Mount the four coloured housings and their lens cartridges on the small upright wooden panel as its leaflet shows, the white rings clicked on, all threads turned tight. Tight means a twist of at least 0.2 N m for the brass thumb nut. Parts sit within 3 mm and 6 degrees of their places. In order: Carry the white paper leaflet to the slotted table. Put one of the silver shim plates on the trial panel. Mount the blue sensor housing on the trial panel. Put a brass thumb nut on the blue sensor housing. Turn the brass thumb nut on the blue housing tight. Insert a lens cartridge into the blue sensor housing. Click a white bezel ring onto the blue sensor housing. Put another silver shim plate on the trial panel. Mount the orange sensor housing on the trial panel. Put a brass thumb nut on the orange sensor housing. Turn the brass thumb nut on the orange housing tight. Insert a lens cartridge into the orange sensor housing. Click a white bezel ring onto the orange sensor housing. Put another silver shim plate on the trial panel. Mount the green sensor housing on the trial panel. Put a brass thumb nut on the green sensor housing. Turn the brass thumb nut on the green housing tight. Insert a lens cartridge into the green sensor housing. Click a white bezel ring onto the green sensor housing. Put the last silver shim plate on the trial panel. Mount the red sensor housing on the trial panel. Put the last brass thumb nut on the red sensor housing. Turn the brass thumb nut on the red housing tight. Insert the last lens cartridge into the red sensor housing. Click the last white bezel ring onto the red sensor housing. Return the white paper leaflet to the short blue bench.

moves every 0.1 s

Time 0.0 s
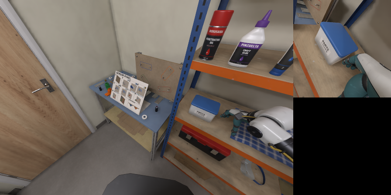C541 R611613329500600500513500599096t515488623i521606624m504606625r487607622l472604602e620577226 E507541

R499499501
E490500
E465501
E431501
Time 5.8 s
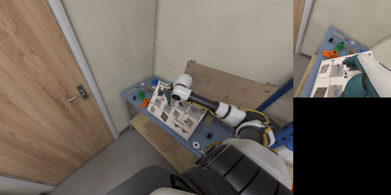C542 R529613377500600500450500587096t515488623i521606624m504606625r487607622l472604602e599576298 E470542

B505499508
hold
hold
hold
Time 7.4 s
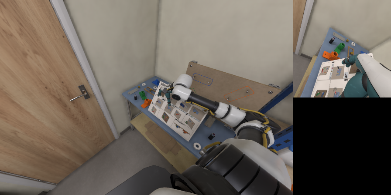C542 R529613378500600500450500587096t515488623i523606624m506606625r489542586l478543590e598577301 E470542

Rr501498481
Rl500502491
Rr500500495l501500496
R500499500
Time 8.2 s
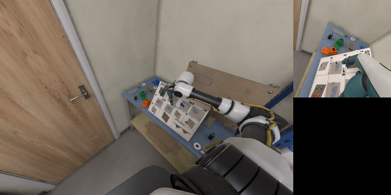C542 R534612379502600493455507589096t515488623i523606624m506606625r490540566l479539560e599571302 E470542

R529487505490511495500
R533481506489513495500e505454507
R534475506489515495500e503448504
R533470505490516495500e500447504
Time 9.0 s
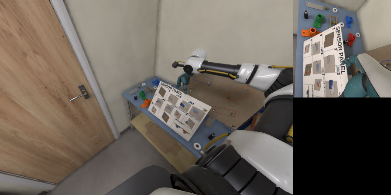C542 R557592381504594467495533594096t515488623i523606624m506606625r490540566l479539560e600533304 E470542

R511474499497510499500
R507482499498507499500
R502490499
R500495499
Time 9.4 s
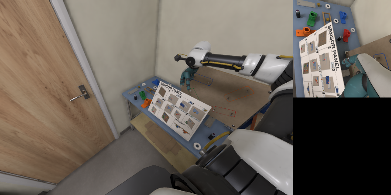C542 R559586381502593464503535593096t515488623i523606624m506606625r490540566l479539560e598526304 E470542

hold
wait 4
R498498499
R498497498
hold
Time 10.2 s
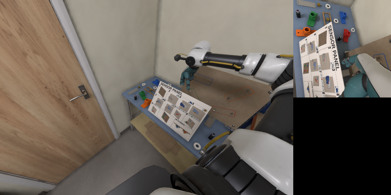C542 R559586381503593464503535593096t515488623i523606624m506606625r490540566l479539560e598526304 E470542

R499498499
hold
hold
R507496501497507499500t500510501i500486501m500489500
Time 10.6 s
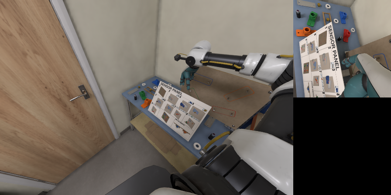C542 R559586381502593464503535593096t515488623i523606624m506606625r490540566l479539560e598526304 E470542

R516494504495515498500t500512501i500485501m500488500
R518492505494519498500t500514501i500488500m500488500
R514493506495519499500t500512500i501489500m500488500
R510492506496519500500t500512500i501490500m500488500
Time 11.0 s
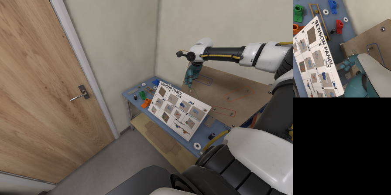C542 R565584383496591458523542588071t515504625i523588625m506591625r490540566l479539560e592516306 E470542

R507492507496520501500t500505500i500495500m500489500
R504492507497520501500t500504500i500497500m500495500
R500492509497520502500t500501500i500499500m501500500
R497492510498519503500t500508500i500495500m500498500r500500499l500500499
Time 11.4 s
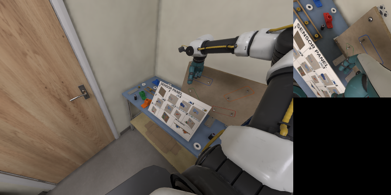C542 R567581386482588457545547576056t515510624i524581625m506582625r490540566l479539560e584509309 E470542

R495492512499519504500t500503500i500499500m500499500r501500500
R493493513501519504500t500507499i500496499m500495499r500500499
R491492513501519504500t500499500i500501500m500500499r500500501
R493494508501512503500m500501500
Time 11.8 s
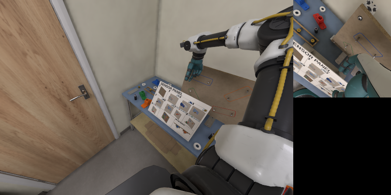C542 R564579391467587463560550563047t515517624i524578625m506578625r490540565l478539559e575504313 E470542

R496496503
Ri500501500
R500498498500500500500
hold
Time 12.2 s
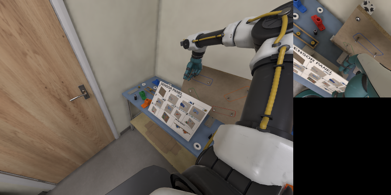C542 R563578393464586465562551560051t515514624i524580625m506580625r490540566l478539559e573504314 E470542

hold
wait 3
R499498497
hold
hold
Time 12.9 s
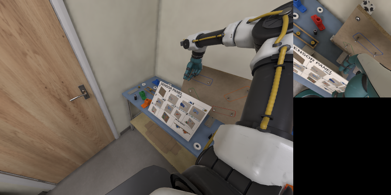C542 R563578392464586465562551560051t515514624i524580625m506581625r490540566l478539559e574504314 E470542

hold
R502514501t500501500
R505531504t500506500i500497500m500497500r500500499
R506542505t500502500r500501500
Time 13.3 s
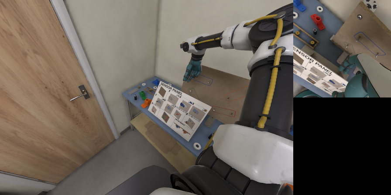C542 R564584394464586464562551560049t515515625i524580625m506580625r490540566l478539559e574506316 E470542

R506542506t500507499i500496499m500497499r500500499
R506541506t500499500i500499500m500499500r500500501
R505540505t500498500i500501500
R499534499
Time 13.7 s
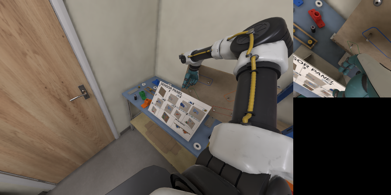C542 R567601396464586464562551560044t515518624i524577625m506577625r490540566l478539559e570513322 E470542

R493527493
R490520489
R492516490r500500499
R494511492
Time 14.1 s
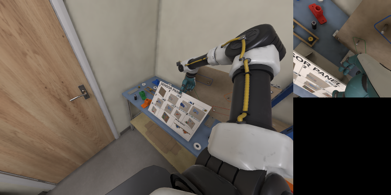C542 R564610394464586464562551560046t515516624i524578625m506577625r490540566l478539559e571516323 E470542

R496508494
R497504496
hold
hold
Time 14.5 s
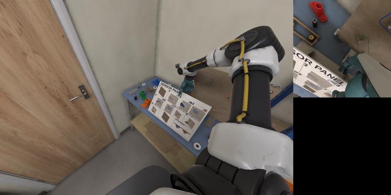C542 R563613393464586465562551560046t515516624i524578625m506577625r490540566l478539559e571516323 E470542

hold
Rt500505500i500495500m500495500
hold
Rt500505500i500495500m500495500
Rt500504500i500496500m500495500
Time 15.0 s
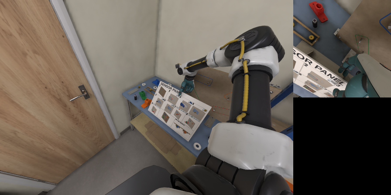C542 R563613393464586465562551560037t515521624i524573625m506572625r490540566l478539559e571516323 E470542

Rt500504500i500496500m500495500
Rt500504500i500496500m500495500
Rt500504500i500496500m500495500
Rt500504500i500496500m500495500
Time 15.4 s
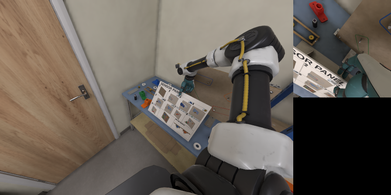C542 R563613393464586465562551560027t515525624i524568625m506566625r490540566l478539559e571516323 E470542

Rt500504500i500496500m500495500
Rt500505500i500496500m500495500
Rt500505500i500496500m500495500
Rt500504500i500496500m500495500
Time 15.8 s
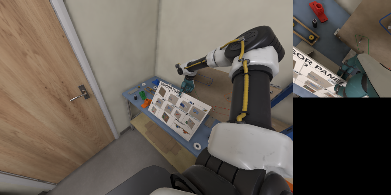C542 R563613393464586465562551560015t515531624i524563625m506560625r490540566l478539559e571516323 E470542

Rt500505500i500495500m500495500
Rt500505500i500495500m500495500
Rt499505500i500495500m500495500
Rt499500500i500495500m500495500
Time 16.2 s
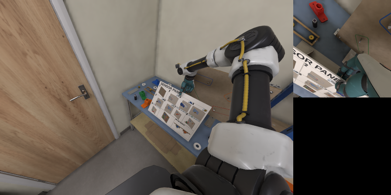C542 R563613393464586465562551560005t515535625i524557625m506554625r490540566l478539559e571516323 E470542

Ri500495500m500497500
Ri500495500
Rt501516495i498495498m499494497r500500499
Rt503530488i497490495m499488493r500500497l501501498
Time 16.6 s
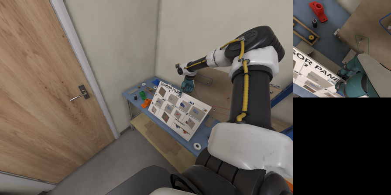C542 R563613393464586465562551560002t515534625i524552626m506551626r490540566l478539559e571516323 E470542

Rt505538480i496486492m498484489
Rt505536481m498483489r500500497l501501497
R500498498i496485492m496482488r500500497
Rr500500497l500500498
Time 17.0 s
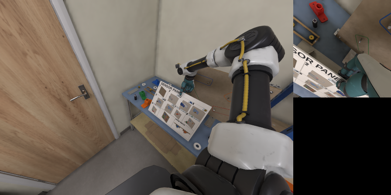C542 R563613393464586465562551560000t515539624i524551624m506551625r490540562l479540556e571516323 E470542

Rr500500497l500500498
Rt504536481i493487493m498482489r500500497l500500498
R497496496501500500500
R494492493r500501498l500501498
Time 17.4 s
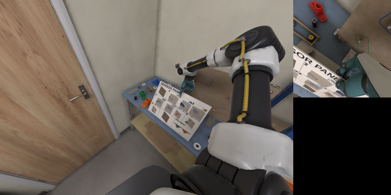C542 R563613393464586465562550560000t516538624i528550624m506550625r490540559l479540554e571516323 E470542

R491488490
R490485488
R490482488i492486493r499501499l500501499
R492477490
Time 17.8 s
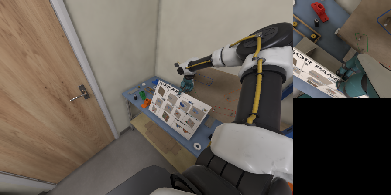C542 R559609389464587465562550560000t516538624i527550624m506550625r490541557l478541552e576514319 E470542

R494473492
R496470494r500502499l500500499
R497467495
R498464497
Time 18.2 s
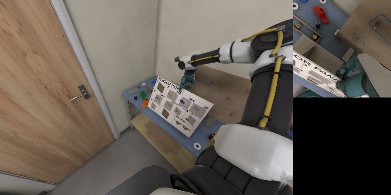C542 R558598387464587466562550560000t515538624i527549624m506550625r490543556l478542551e579511315 E470542

R499462498
R500461498
R500462498t505537481
R500464498
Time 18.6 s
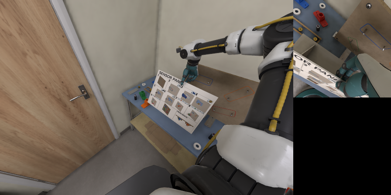C542 R557584387464587466562550560000t515538624i527549624m506550625r490543556l478542551e579506311 E470542

R499472498
hold
Rt506537480i492486492
R500498498
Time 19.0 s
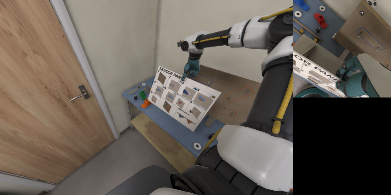C542 R557578387464587465562550560000t515538624i526549624m506550625r490543556l478542551e578503310 E470542

hold
hold
hold
R499498498500500501500
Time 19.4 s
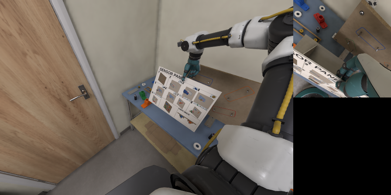C542 R557578387464587465562550560000t515538624i526550624m506550625r490543556l478542551e578503310 E470542

B497503500
B493507499
B488512497
R499495495 B482518496
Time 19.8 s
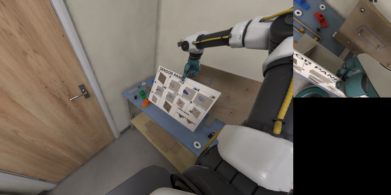C542 R557578386463586465562551560000t515538624i526550624m506550625r490543556l478542551e578503308 E470542

B477523495
B473527495
B469531494
B465535493
